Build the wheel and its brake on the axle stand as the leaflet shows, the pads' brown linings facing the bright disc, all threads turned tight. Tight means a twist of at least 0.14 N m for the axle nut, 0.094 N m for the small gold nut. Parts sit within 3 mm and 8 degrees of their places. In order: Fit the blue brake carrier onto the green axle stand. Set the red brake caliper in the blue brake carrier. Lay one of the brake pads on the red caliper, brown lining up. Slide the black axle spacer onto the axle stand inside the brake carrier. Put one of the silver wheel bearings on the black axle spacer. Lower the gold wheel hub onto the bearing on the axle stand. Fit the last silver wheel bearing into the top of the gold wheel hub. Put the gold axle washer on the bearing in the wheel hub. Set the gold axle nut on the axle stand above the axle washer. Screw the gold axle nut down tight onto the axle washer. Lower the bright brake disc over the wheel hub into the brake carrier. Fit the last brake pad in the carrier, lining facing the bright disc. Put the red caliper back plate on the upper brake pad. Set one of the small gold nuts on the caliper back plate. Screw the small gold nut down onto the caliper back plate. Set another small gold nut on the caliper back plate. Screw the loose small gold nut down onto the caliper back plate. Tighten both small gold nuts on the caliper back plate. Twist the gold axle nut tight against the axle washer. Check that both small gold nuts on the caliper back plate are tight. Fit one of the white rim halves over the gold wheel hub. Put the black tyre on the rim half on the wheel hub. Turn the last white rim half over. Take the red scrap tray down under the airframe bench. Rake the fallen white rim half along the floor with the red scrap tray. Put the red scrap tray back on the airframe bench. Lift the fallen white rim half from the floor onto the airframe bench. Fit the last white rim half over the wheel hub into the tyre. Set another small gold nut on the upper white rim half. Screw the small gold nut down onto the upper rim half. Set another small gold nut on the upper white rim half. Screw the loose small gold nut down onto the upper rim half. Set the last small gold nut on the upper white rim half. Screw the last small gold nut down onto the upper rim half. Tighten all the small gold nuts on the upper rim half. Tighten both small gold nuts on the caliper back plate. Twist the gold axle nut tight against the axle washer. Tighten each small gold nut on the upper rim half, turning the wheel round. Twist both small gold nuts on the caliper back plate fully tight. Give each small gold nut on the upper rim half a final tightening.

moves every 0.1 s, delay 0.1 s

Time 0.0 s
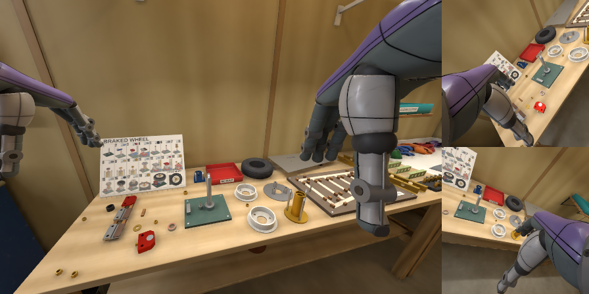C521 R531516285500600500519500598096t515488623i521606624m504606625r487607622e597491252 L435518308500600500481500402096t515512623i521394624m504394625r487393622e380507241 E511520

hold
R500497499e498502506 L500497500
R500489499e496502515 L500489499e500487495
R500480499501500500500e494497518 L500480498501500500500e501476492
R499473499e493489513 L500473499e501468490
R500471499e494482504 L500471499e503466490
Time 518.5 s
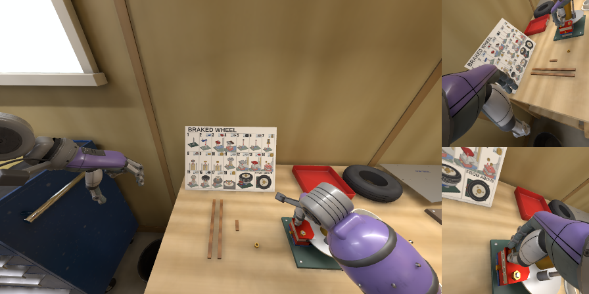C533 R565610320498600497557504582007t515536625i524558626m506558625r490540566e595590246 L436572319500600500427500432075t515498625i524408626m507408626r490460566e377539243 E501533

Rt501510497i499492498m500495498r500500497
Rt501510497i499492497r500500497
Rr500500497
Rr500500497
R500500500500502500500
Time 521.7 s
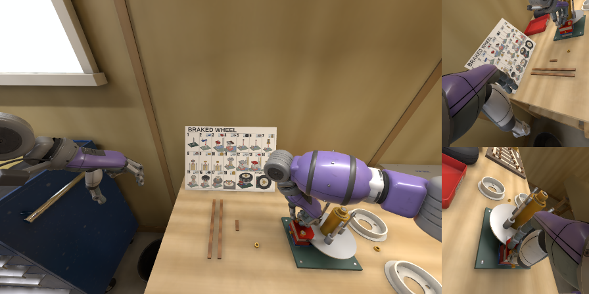C533 R565610321497600501589503455009t514534625i524558625m505560626r490543556e596547284 L436572319500600500427500432075t515498625i524408626m507408626r490460566e377539243 E501533

Rt501497500i500504500m501503500r500497506
Rm501500500r500498506
Rr500499505
hold
hold
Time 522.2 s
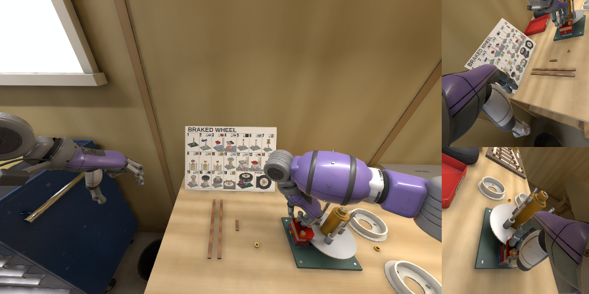C533 R565610321497600501589503455019t515530624i524564625m506564626r490540564e596547284 L436572319500600500427500432075t515498625i524408626m507408626r490460566e377539243 E501533

R500500498501482501500r500500501e506491497
R499499497501464501500
R500499497500455500500
R500500498500454500500e518489487
R500499500500454500500
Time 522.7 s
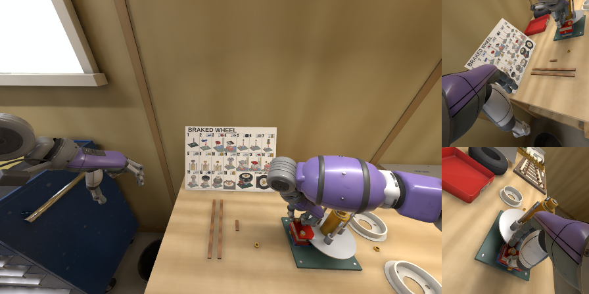C533 R565610320496600500600504494019t515530625i524564625m506564625r490540566e600544281 L436572319500600500427500432075t515498625i524408626m507408626r490460566e377539243 E501533

R500499500500455500500
R500500499500454500500e524489475
R501501499500454500500
R501500500500454501500
R501500500500455501500
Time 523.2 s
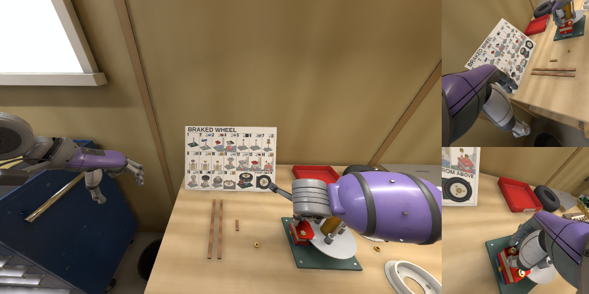C533 R565610320498600497571504570019t515530625i524564625m506564625r490540566e612538270 L436572319500600500427500432075t515498625i524408626m507408626r490460566e377538243 E501533

R501500499501454501500e520492464
R501500499501454500500
R501499500500455500500
R501500500499455501500
R501500501500458501500
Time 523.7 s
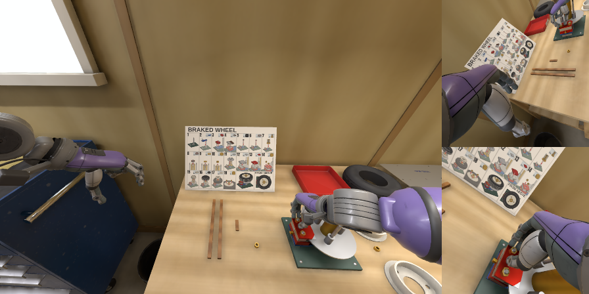C533 R565610319501600496497504600019t515530625i524564625m506564625r490540566e622535253 L436572319500600500427500432075t515498625i524408626m507408626r490460566e377539243 E501533

R501500501500461501500e502491495
R501500501500464501500
R501500502500465500500
R501501501500465500500
R500500501500463500500e496509510
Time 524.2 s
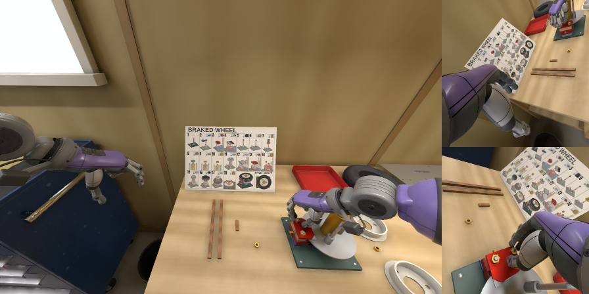C533 R565610320502600497434504575019t515530625i524564625m506564625r490540566e623531250 L436572319500600500427500432075t515498625i524408626m507408626r490460566e377539243 E501533

R500500500500461500500
R499500499500468501500
R499499500501484501500
hold
hold
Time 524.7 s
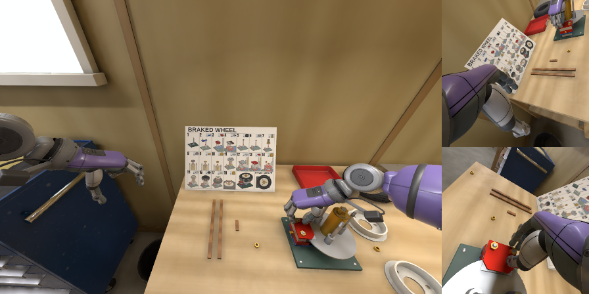C533 R565610320503600499405503530019t515530625i524564625m506564625r490540566e620535256 L436572319500600500427500432075t515498625i524408626m507408626r490460566e377539243 E501533

hold
hold
Re501509497
Re501515495
Re501517494
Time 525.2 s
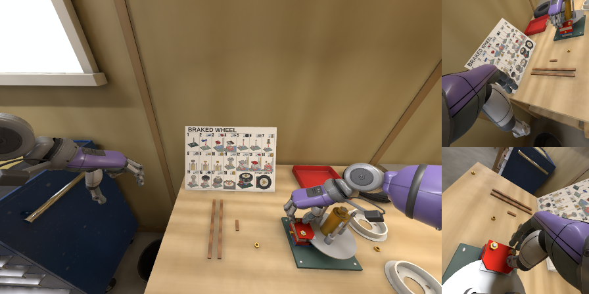C533 R565610320503600499405503530019t515530625i524564625m506564625r490540566e621536255 L436572319500600500427500432075t515498625i524408626m507408626r490460566e377538243 E501533

Re500515495
Re500515495
Re499515496
Re499517495
Re498517496
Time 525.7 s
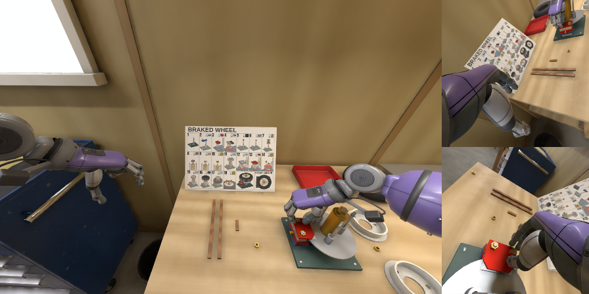C533 R565610320503600499405503530019t515530625i524564625m506564625r490540566e621544253 L436572319500600500427500432075t515498625i524408626m507408626r490460566e377539243 E501533

Re497518496
Re497518496
Re496519496
Re495520496
Re493521496
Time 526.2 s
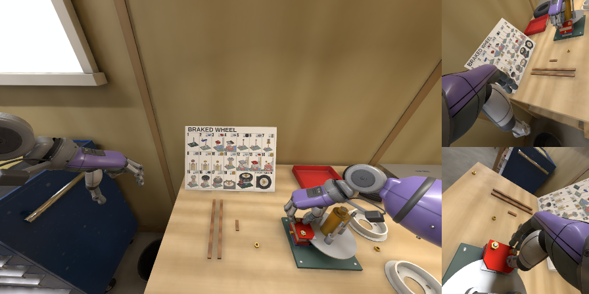C533 R565610320503600499405503530019t515530625i524564625m506564625r490540566e619553250 L436572318500600500427500432075t515498625i524408626m507408626r490460566e377539243 E501533

Re492523497
Re491524497
Re488527498
Re489522498
hold
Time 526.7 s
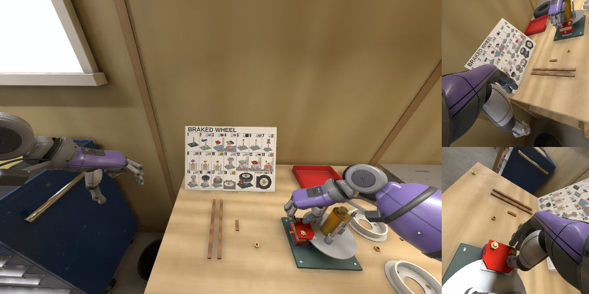C533 R565610320503600499405503530019t515530624i524564625m506564625r490540566e615565248 L436572319500600500427500432075t515498625i524408626m507408626r490460566e377539243 E501533

hold
R500500502500502500500
R500501503500503500500
R500501502500503499500
hold
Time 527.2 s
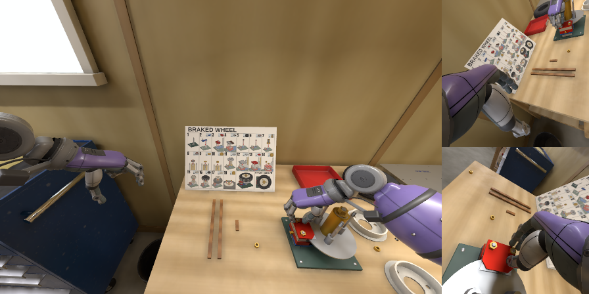C533 R565610320503600499406503533019t515530625i524564625m506564625r490540566e613568248 L436572319500600500427500432075t515498625i524408626m507408626r490460566e377538243 E501533

hold
Rt500503500i500497500m500497500
Rt500505500i500495500m500495500
Rt500505500i500495500m500495500
Rt500505500i500495500m500494500
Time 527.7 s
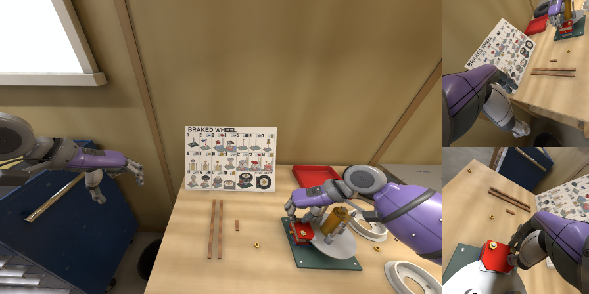C533 R565610321504600499406504533012t515533625i524561626m506560626r490540566e613568248 L436572319500600500427500432075t515498625i524408626m507408626r490460566e377539243 E501533

Rt500505500i499500500m500494500
Rt500501500m500494500
Rt500502499i500498499
Rt500507497i500493498m500498498r500500499
Rt501512496i499491498m500496497r500500497
Ri498493498
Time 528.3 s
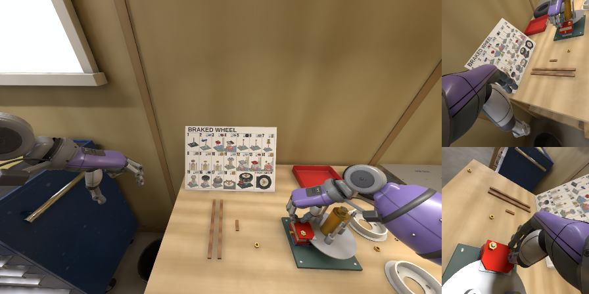C533 R565610321504600499406504533006t515536624i524559626m506555626r490540566e613568248 L436572319500600500427500432075t515498625i524408626m507408626r490460566e377539243 E501533

Rt500511497r500500497
R500500500m499496498r500500497
hold
Rr500500497
hold
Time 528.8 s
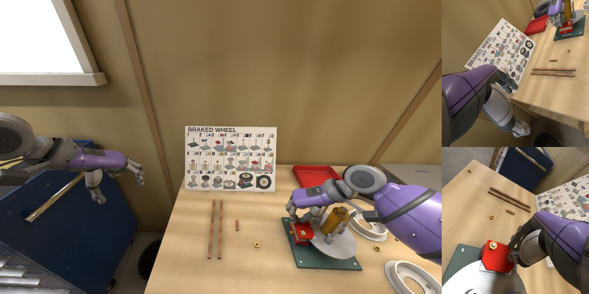C533 R565610320504600499406504533005t515537624i524558626m506555625r490540561e613568248 L436572319500600500427500432075t515498625i524408626m507408626r490460566e377539243 E501533

R500500500500501500500t501512496i499493498m500495498r500501497
R500500500500505500500t502519493i498490496m500492496
R499500500500512500500t502520492i498489496
R499500500500522500500t502520492i498489496m500491496r500501499
R499500499500532500500t502521492i498489496
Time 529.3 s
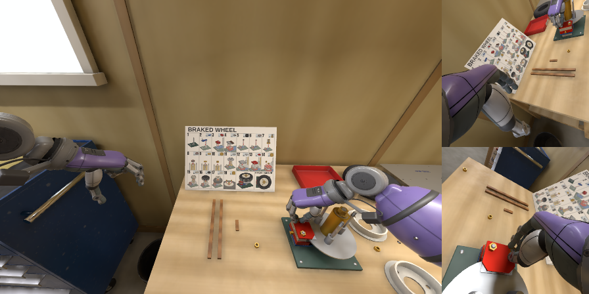C533 R565610320504600499409504541004t515537624i524558625m506554625r490541557e614568246 L436572319500600500427500432075t515498625i524408626m507408626r490460566e377539243 E501533

R499500499500538500500t503524490i497488495m499490494r500501499
R499500499500538501500t503526489i497487495m499488494r500501499
R499500500500524501500t503528487i496486494m499488493r500501499
R499499500500509500500
hold
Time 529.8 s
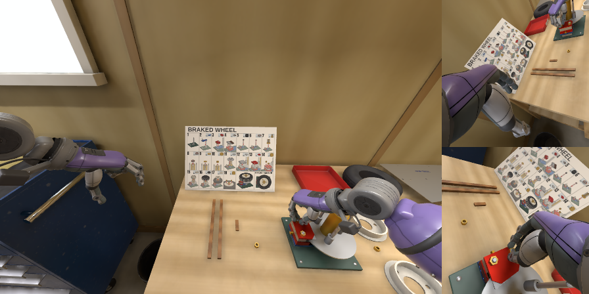C533 R565610320502600497445503583003t516537624i525557625m507554625r490543556e617567239 L436572319500600500427500432075t515498625i524408626m507408626r490460566e377539243 E501533

hold
hold
Rt502522491i498488496m498491495
Rt500508498i499496499m499497499
Rt500499500i500501500m500501500
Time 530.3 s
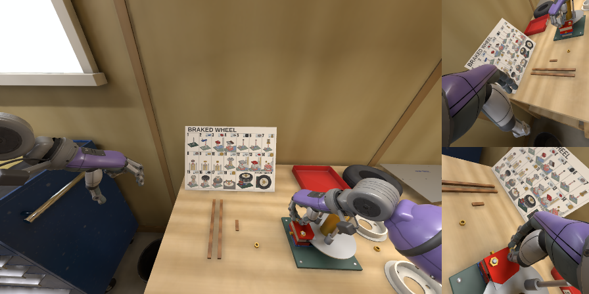C533 R565610320502600497446504584004t516537624i524558626m507554625r490543556e617567239 L436572319500600500427500432075t515498625i524408626m507408626r490460566e377539243 E501533

Rt500499500i500502500
Rt500499500i500502500m501502500
Rt500499500i500502500m501503500
Rt500495500i500505500m501508500r500499502
Rt500494499m500510500r500499505
